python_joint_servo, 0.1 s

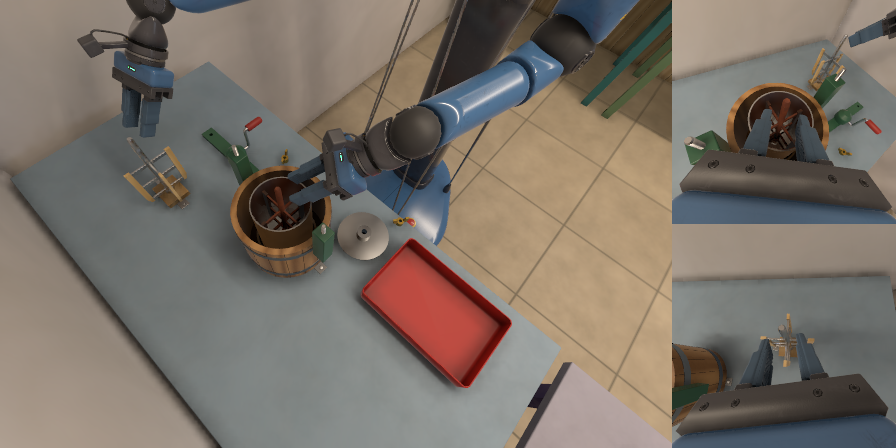R joints 15 19 74 20 -57 147, 673 -308 217, 62 14 -77, 21 -98 0, 35. L joints -13 -2 95 31 -46 141, 556 24 230, 63 -52 -58, -64 -77 0, 35. Torso joints 822. Base. Camera 748 263 739, -33 -25 -91, -68 73 5
right.servo_j([0.263, 0.325, 1.284, 0.355, -1.003, 2.569])
right.gripper.move(0.035)
left.servo_j([-0.223, -0.032, 1.649, 0.541, -0.798, 2.456])
left.gripper.move(0.035)
torso.move(0.822)
base.move(0.000, 0.000, 0.000)

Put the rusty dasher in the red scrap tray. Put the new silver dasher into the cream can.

right.servo_j([0.263, 0.323, 1.288, 0.356, -1.005, 2.569])
left.servo_j([-0.232, -0.016, 1.616, 0.545, -0.773, 2.452])
